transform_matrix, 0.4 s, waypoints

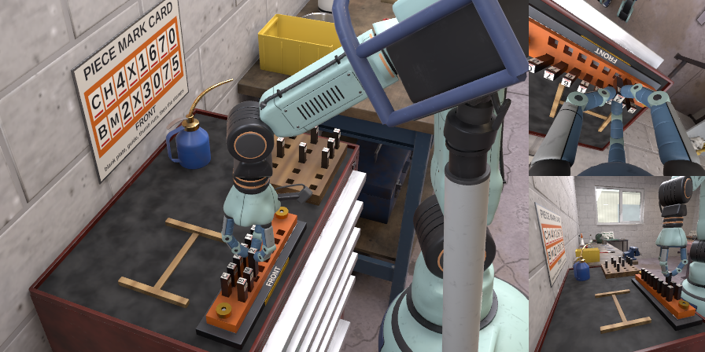R 293 139 122, 0 4 -100, -2 100 4, 11, tips 0 -11 146, 13 8 146, -12 7 146. Base. Camera -55 838 933, 32 -70 -64, -92 -40 -2
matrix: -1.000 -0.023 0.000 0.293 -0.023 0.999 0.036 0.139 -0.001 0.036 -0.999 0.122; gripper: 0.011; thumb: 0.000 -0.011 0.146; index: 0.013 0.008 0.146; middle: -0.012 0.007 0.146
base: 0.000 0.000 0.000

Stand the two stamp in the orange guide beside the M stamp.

matrix: -1.000 -0.030 0.006 0.292 -0.030 0.999 0.040 0.138 -0.007 0.040 -0.999 0.102; gripper: 0.000; thumb: 0.000 -0.009 0.145; index: 0.003 0.005 0.142; middle: -0.002 0.006 0.142
